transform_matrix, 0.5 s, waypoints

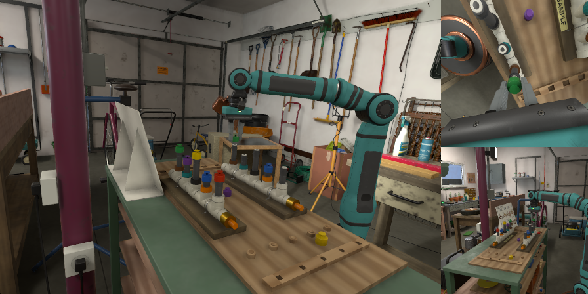R 502 -282 188, 0 0 -100, 97 -24 0, 28. Camera 1126 525 376, -55 -80 -22, -83 55 6
matrix: 0.239 0.971 -0.001 0.502 0.971 -0.239 0.003 -0.282 0.003 -0.002 -1.000 0.188; gripper: 0.028

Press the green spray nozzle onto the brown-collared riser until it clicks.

matrix: 0.240 0.971 0.001 0.502 0.971 -0.240 0.001 -0.282 0.001 0.000 -1.000 0.169; gripper: 0.000
